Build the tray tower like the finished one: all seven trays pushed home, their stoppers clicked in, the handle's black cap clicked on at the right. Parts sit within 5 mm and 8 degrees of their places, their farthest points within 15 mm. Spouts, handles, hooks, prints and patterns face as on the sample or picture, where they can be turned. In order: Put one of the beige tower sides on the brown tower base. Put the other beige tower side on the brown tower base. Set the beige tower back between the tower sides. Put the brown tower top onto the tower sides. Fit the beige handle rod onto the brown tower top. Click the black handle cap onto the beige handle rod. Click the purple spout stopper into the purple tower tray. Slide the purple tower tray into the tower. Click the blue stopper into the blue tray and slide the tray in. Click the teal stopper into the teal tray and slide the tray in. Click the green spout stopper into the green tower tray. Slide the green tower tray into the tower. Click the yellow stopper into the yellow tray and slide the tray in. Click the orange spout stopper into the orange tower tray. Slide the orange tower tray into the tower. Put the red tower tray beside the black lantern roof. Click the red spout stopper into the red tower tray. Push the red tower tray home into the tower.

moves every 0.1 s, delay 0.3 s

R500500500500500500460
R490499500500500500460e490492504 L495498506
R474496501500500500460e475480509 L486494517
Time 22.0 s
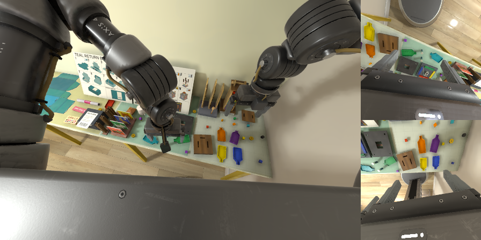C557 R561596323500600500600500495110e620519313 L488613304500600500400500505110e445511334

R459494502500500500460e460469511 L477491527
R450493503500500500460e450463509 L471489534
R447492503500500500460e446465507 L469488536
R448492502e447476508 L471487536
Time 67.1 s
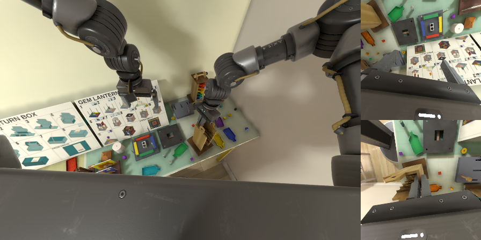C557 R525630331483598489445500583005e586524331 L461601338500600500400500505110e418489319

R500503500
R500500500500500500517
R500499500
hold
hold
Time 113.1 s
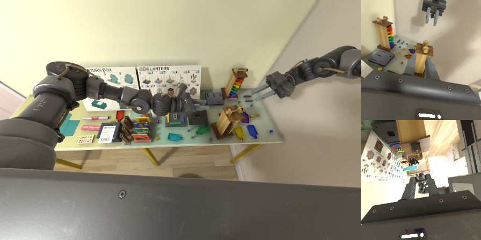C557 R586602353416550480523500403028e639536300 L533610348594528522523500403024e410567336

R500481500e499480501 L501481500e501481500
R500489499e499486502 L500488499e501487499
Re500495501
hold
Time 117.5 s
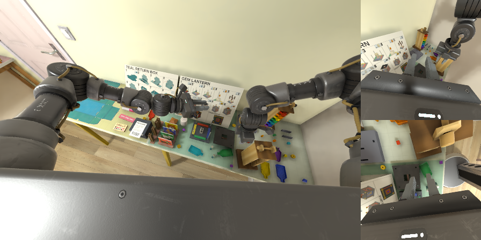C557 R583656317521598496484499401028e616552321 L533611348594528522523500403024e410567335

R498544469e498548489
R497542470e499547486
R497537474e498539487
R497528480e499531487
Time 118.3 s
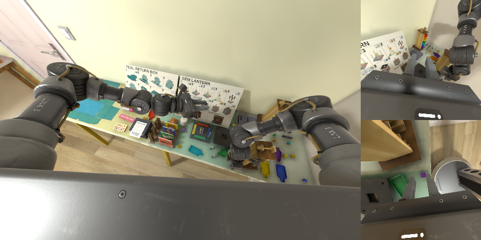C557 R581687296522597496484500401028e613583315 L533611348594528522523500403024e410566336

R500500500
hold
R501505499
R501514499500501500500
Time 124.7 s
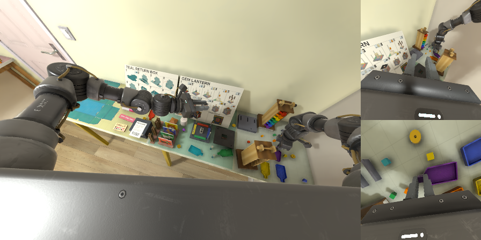C557 R666694324520597489450500413014e639579294 L533611348594528522523500403024e410567336

hold
hold
R500502500
R500492499500501501500
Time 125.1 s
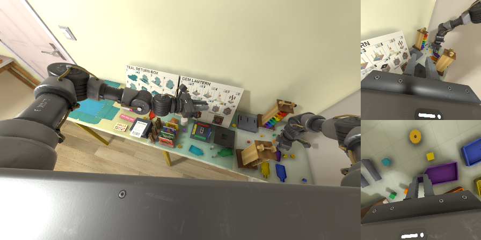C557 R667694325521597489450501413014e639580296 L534611348594527522523500403024e411567336

R499483498500511501500
R496479495500521500500
R493482493500529500500
R493486493500533500500
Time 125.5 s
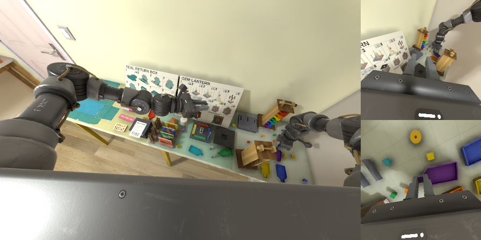C557 R665692323520597489449500414014e639578293 L533611348593528522523500403024e409567335

R494490494500534500500
R496493495500534500500
R496494494500535501500
R495493493500534500500
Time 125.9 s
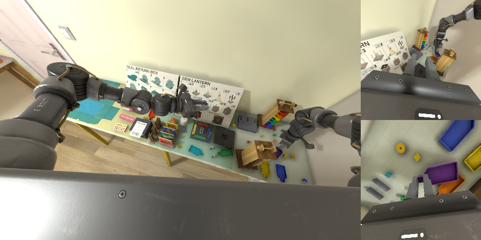C557 R664685322513597482417501444014e642574292 L533611348594527522523500403024e411567336

R494492493500534500500
R494493494500534500500
R495494494500534500500
R495494495500535501500
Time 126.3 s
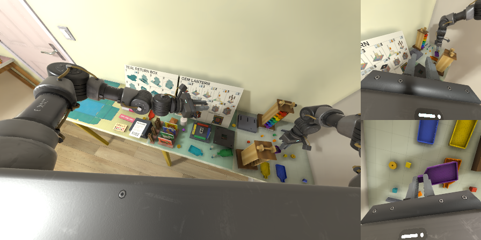C557 R661683319503598478400501491014e642575291 L533611348594528522523500403024e410567335

R495495494500534501500
R494496494500534500500
R494496493500534500500
R493497493500535500500
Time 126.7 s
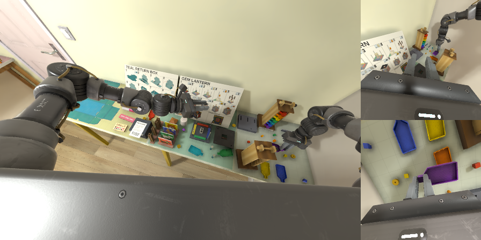C557 R659680316490597480412500547014e645575285 L533611348594528522523500403024e410567335

R494500493500535500500
R495503494501534500500
R496506495501534501500
R496508497500534501500
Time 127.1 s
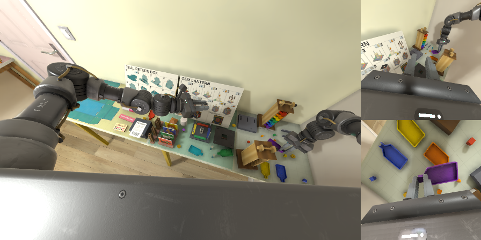C557 R656679314483598486441501580014e649575279 L533611348594528522523500403024e410567336

R497509498500534500500
R498510498500535500500
R499510498501535500500
R499511499501535500500e504500482
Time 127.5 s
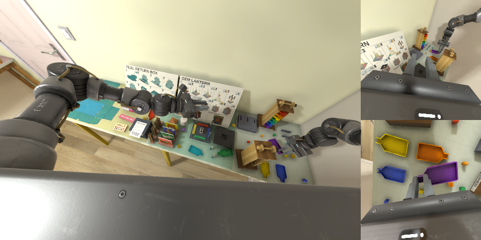C557 R655682312478597497487500599014e652576269 L533611348594528522523500403024e410567336

R500511499500535500500e503501486
R499512499500534500500e502503488
R499512499500530500500
R500510500500524500500
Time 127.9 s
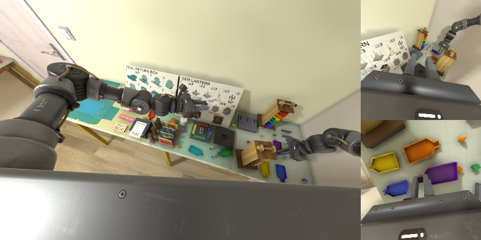C557 R654686311480597509537500593014e654577261 L533611348594528522523500403024e410567336

R500506500500514500500
R500502500
hold
hold
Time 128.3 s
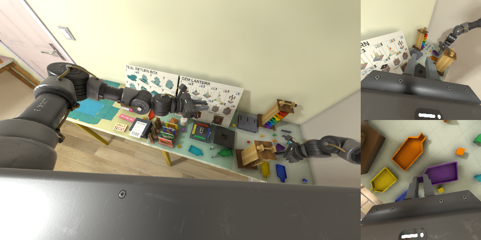C557 R654691311484598516571500571014e655579257 L533611348594528522523500403024e410567336

R499503500
R499506500
R499508500
R500507500
R500505500
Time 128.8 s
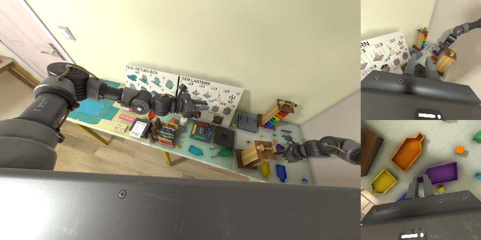C557 R654691311485598516572500570014e654579257 L533611348594528522523500403024e410567336

R500501500500500500513
hold
hold
hold
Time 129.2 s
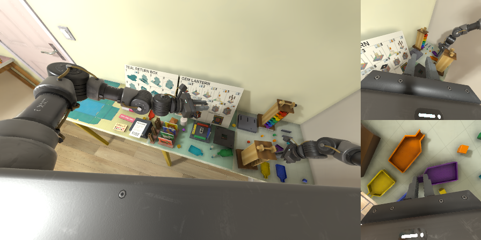C557 R654694311485597516572500570014e653581258 L533611348594528522523500403024e410567336

R500500499
hold
hold
hold
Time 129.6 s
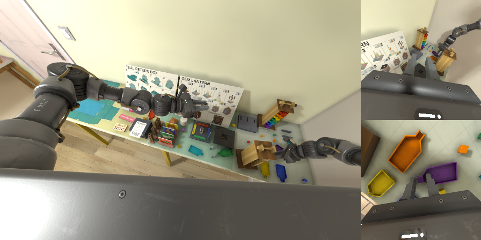C557 R654694311485598516572500570027e653581258 L533611348594528522523500403024e410567335

R500490500500502500500
R500481500500505500500
R499482500500514498500
R499489500500524497500
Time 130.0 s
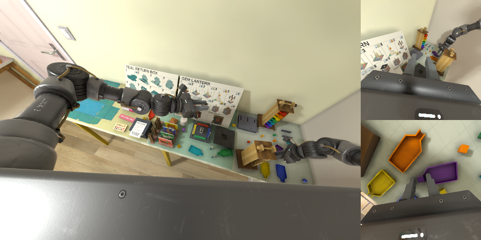C557 R654694311485598516572500570027e654581258 L533611348594528522523500403024e410567336

R499493500501530497500
R500495500501532497500
R500495500502532497500
R500495500504532497500
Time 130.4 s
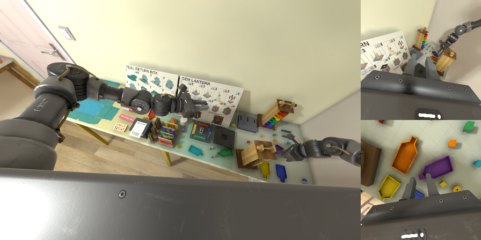C557 R654687311492598519587497549027e656576254 L533611348594528522523500403024e410567336

R500495500505532498500
R500497499506532498500
R500500500507532498500
R500504500508531499500
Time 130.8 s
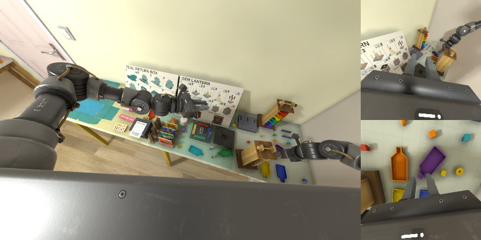C557 R654686311507597523600492504027e657575250 L533611348594528522523500403024e410567335

R500505500510531499500
R500505500510530499500
R500505500510526500500e497508500
R500505500509520500500
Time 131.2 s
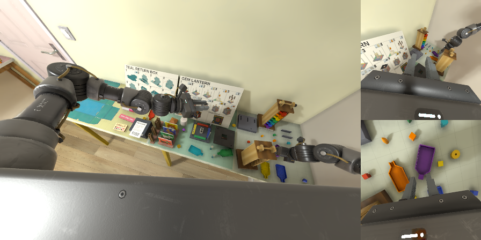C557 R654686311523593528588493453027e656577248 L533611348594528522523500403024e410567335

R500503500505511500500
R500501499501504500500
hold
hold
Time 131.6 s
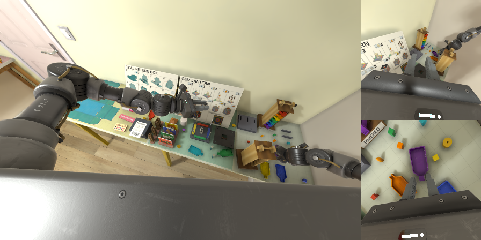C557 R654688311531590531571500429027e655580248 L533611348594528522523500403024e410567336

R499506500
R500512500
R500514500
R500511500
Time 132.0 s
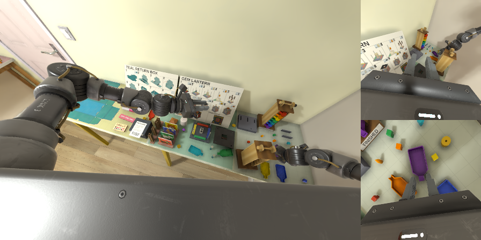C557 R654689311532590530570500428027e655581248 L533611348594528522523500403024e410567336

R500506500
hold
hold
R500500500501500500473
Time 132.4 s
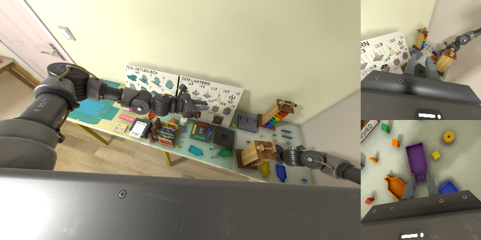C557 R654694311531590530570500428027e654584248 L533611348594528522523500403024e410567335

R500500500
R500500499
hold
hold
hold
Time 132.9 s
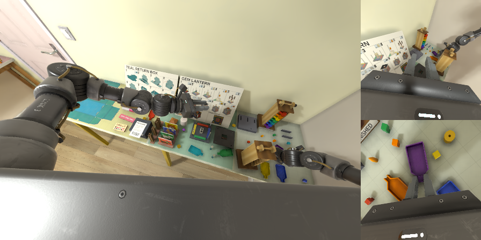C557 R654694311531590531570500428014e654585248 L533611348594528522523500403024e410567336

R497490497500499500500
R494481492500498500500
R485480479500494500500
R477485467500491500500
R472487460500488500500
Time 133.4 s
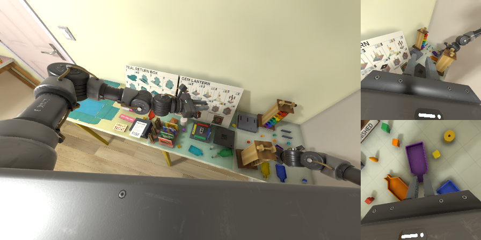C557 R654693311531590531570500429014e654584248 L533611348594528522523500403024e410567335

R471488458500486500500
R471489458500485500500
R471490459500485500500
R471490459500484500500
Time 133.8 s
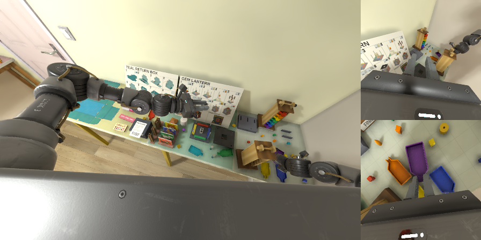C557 R645685299528590535578500438014e658574242 L533611348594528522523500403024e410567336

R470491460500484500500
R465494463500484500500
R460499470500484500500
R455507481501485500500
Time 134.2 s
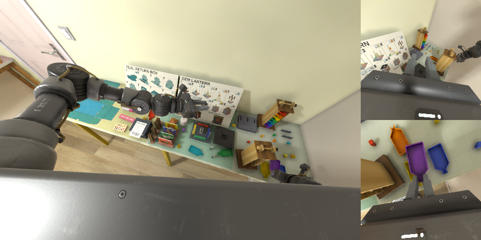C557 R632680278518590540591500460014e659567235 L533611348594528522523500403024e410567335

R453514491501487500500
R457516499500490500500e485540493
R466515503500492500500
R481509504
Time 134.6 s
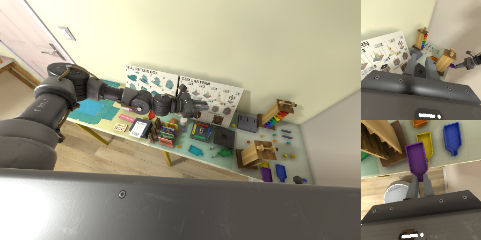C557 R617680268509590543598500479014e657574231 L533611348594528522523500403024e410567336

hold
R500500500
hold
R500500501
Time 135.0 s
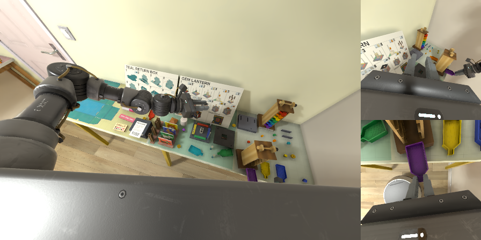C557 R603686268504590544599500490014e652587228 L533611348594528522523500403024e410567335

R501500506
R502500512
R503499515
R502499516
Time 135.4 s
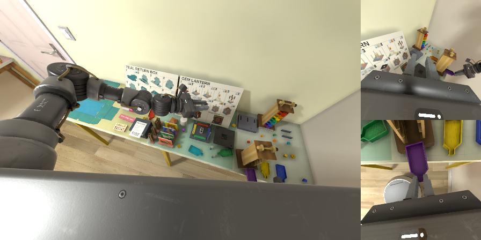C557 R602686268504590544599500490014e652587228 L533611348594528522523500403024e410567336

R501500517
R502500519
R502500523
R502500526
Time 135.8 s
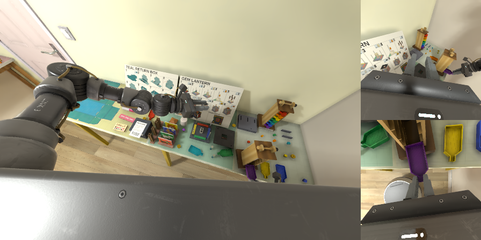C557 R603686274504590544599500490014e653586231 L533611348594528522523500403024e410567336

R503500526
R503500522
R502500516
R501501511
